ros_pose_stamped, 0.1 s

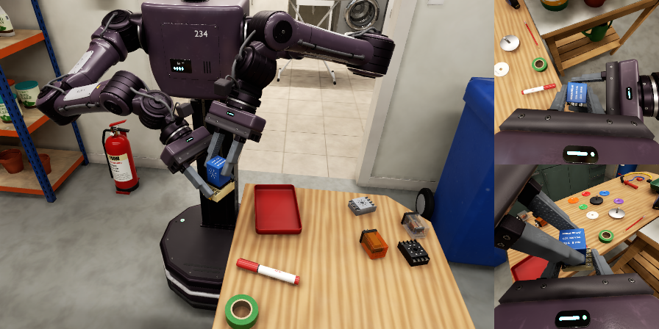R 541 157 159, 41 72 -57, 87 -50 0, 56. L 540 160 204, 50 -29 -82, -50 -87 1, 34. Camera 1090 293 607, -81 -11 -58, -14 99 0
right_pose: {position: {x: 0.5411, y: 0.1575, z: 0.1593}, orientation: {x: -0.765, y: -0.444, z: -0.403, w: 0.234}}
right_gripper: {position: 0.0558}
left_pose: {position: {x: 0.5398, y: 0.1597, z: 0.2041}, orientation: {x: 0.922, y: -0.245, z: 0.290, w: 0.080}}
left_gripper: {position: 0.0345}

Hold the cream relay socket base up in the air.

right_pose: {position: {x: 0.5409, y: 0.1576, z: 0.1593}, orientation: {x: -0.765, y: -0.445, z: -0.403, w: 0.234}}
right_gripper: {position: 0.0459}
left_pose: {position: {x: 0.5396, y: 0.1596, z: 0.2062}, orientation: {x: 0.921, y: -0.245, z: 0.291, w: 0.080}}
left_gripper: {position: 0.0000}
